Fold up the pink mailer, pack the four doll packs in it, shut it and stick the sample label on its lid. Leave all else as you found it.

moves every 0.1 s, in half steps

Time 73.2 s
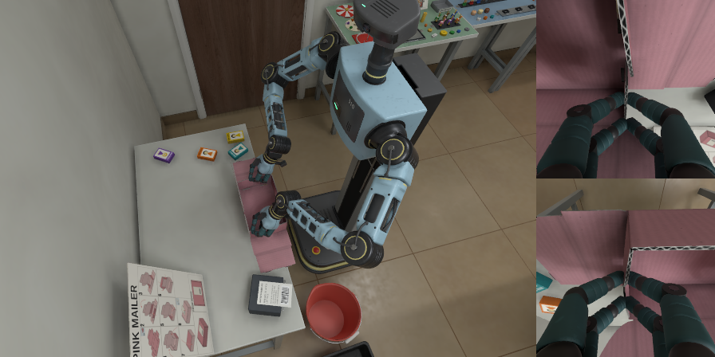C558 R484790428455588488525500403000t519493628i519505628m481504631r481495630e506726509 L488788369451586488523500403000t518507630i519493631m481496629r481507630e562712323

Lt500505500i500496500m500495501r500504500
Lt500510500i500490499m500487501r500508500
L501502502500500497500i500490500m500484502
L507498502503500485500i500493500m500484501
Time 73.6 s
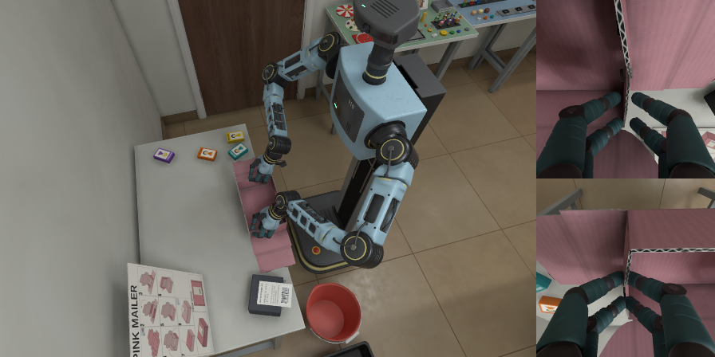C558 R484790428454588488525500403000t519493628i519505628m481504631r481495630e506726510 L488788369452587489523500403015t518516631i519485631m481486630r481514631e562712323

L514490504505500472500m500494501r500503501
L519486504509498464500m500500501e476476499
L521484506510498460500m500503500
L521486506510498460500r500501500
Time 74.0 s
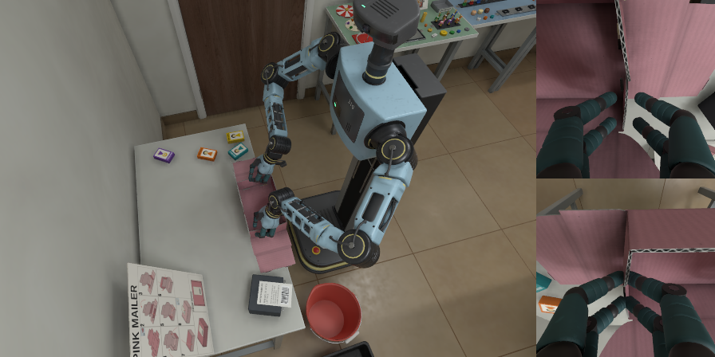C558 R484790428454588488525500403000t519493628i519505628m481504631r481495630e506726510 L492787370470595492524500403020t518518631i519482631m481481631r481517631e559708323

Rt499522487i501466472 L521486506510498460500m500501500
L521486506510498460500
L519486507510498460500
L514490507508500472500
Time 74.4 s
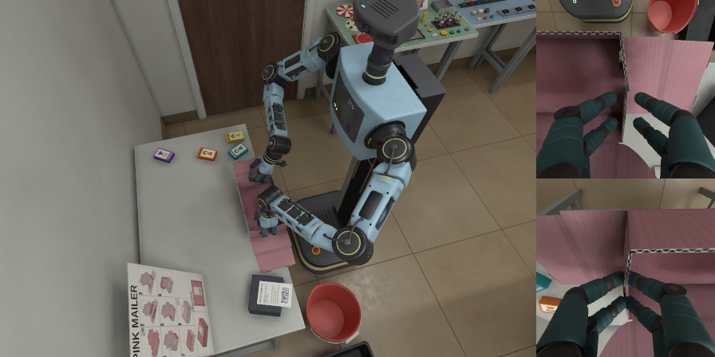C558 R484790428454588488525500403000t519493628i519505628m481504631r481495630e506726510 L496784371494600498526500403020t518518631i519482631m481482631r481518631e555707324

hold
hold
hold
hold
R503510503502500496500 L506508500
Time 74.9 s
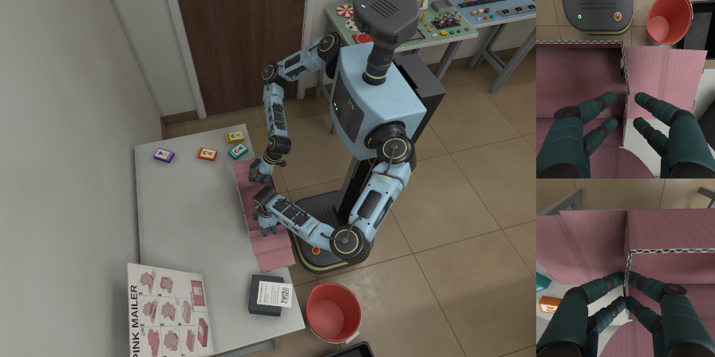C558 R484790428454588488525500403000t519493628i519505628m481504631r481495630e506726510 L497784371500600500525500403020t518518631i519482631m481482631r481518631e554707325

R503508503502500493500 L510518499500498500500
R503508503502500490500 L510534499
R503508503502500490500 L504544502i500501500m500501500r500499500
L501550507t500497499i500507498m500507498r500493498
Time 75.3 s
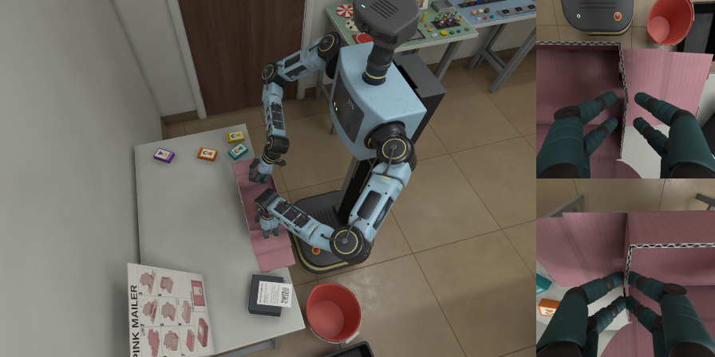C558 R484790428458590489525500403000t519493628i519505628m481504631r481495630e506725509 L498789371500600500526500403020t518518631i519482631m481482631r481518631e554709326

L498552513t500497501i500503500m500502500r500498500
R504508502502500499500 L497552518t500494498i500510496m500511496r500489496
L497548521t500499501i500499501m500499501r500501501
L497538515m500498501r500502501
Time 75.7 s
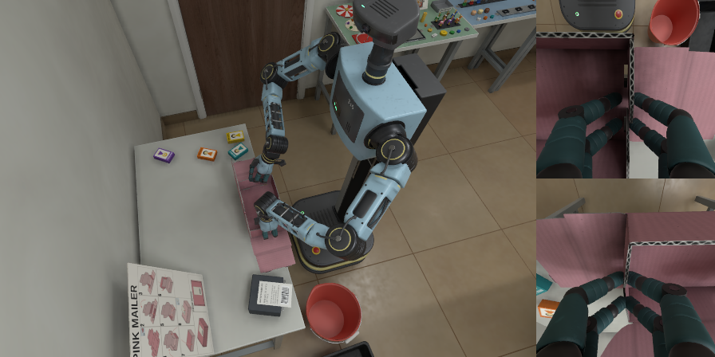C558 R484790428459591489525500403000t519493628i519505628m481504631r481495630e505725509 L498799374500600500526500403009t518514630i519489629m481489629r481511629e552713330

L498524507
L500512503
hold
Lm500497501r500502501
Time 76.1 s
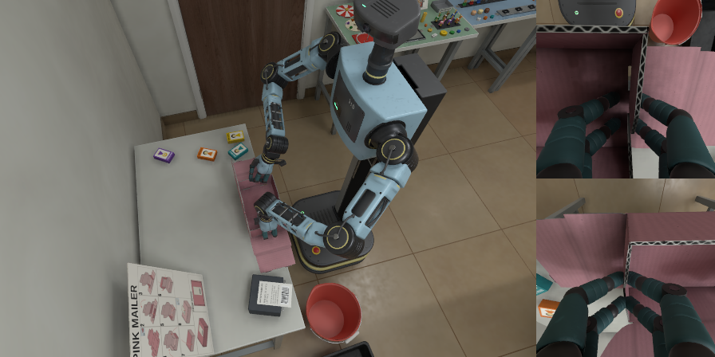C558 R484790428459591490525500403000t519493628i519505628m481504631r481495630e505725509 L497801374500600500526500403013t519515631i519486631m481486631r481514631e551715331

Lt500496501i500504501m500503501r500497501
Lt500496500r500496500
Lt500495500i500505500m500504500
Lt500493500i500506500m500506500r500494500
Lt500494500i500506500
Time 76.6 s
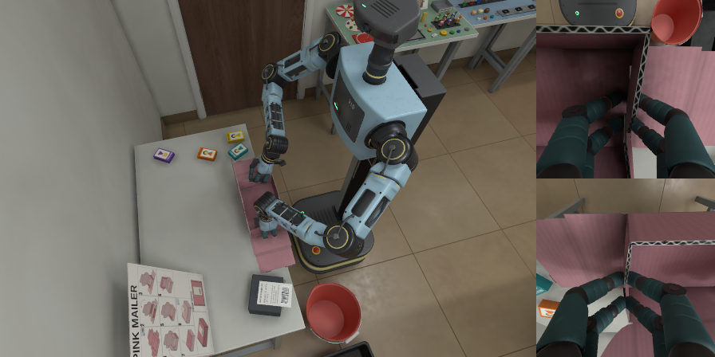C558 R484790428459591490525500403000t519493628i519505628m481504631r481495630e505725509 L497801375500600500526500403008t519513631i519488631m481489631r481511631e551715331

Lt500499499m500505500r500495500
Li500506500m500505500r500494500
Lt500490496i500511495m500510495r500490495
Lt500479490i500527484m500525484r500473484
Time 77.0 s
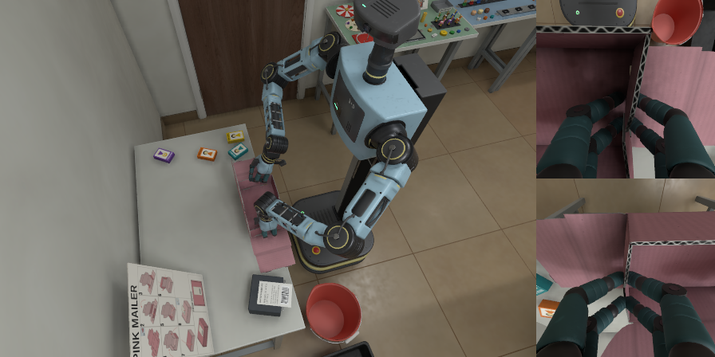C558 R484790428459591489525500403000t519493628i519505628m481504631r481495630e505725509 L497800375500600500526500404004t519512631i519491632m481493632r481509632e552715331

Lt500472483i500536471m500537470r500462470
Ri501465471 Lt500472481i500538467m500539466r500459466
Lt500473482i500537468m500538467r500460467
Li500537469m500538468r500461468
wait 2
L501514502
Rt500517491i500472480m500468476r500531477 L501520502
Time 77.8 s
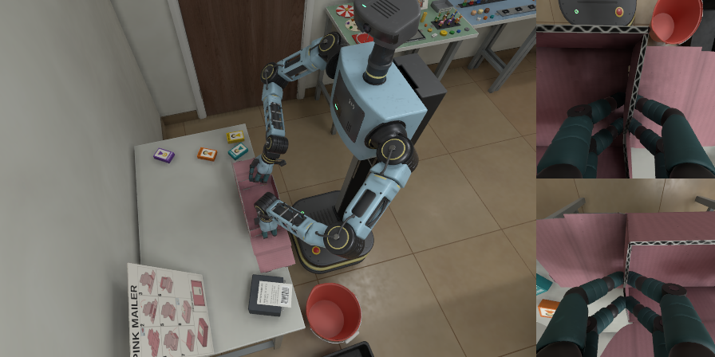C558 R484790428459591490525500403000t519493628i519505628m481504631r481495630e505725509 L497801374500600500526500404000t518507630i519495630m481495630r481507630e552715331

R503504503t500506498i500489495m500488494r500512494 L501522502
R501500502t500499500i500501500m500501500r500499500
Rt500497500i500503500m500503500r500497500
Rt500496500i500504500m500504500r500496500
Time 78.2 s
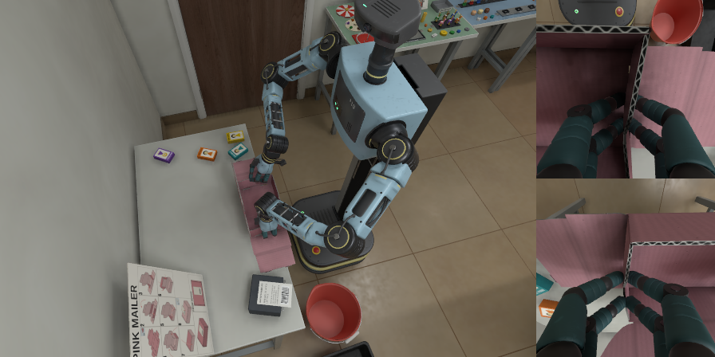C558 R485790428460591490525500403002t519490629i519508629m481506631r481493630e505725509 L497801374499600500526500404000t518507630i519495630m481495630r481507630e552715331

Rm500504500r500496500
R500500500t500498500m500504500r500496500
Rt500499501i500503501m500507500r500494500
R499496498t500498501i500504501
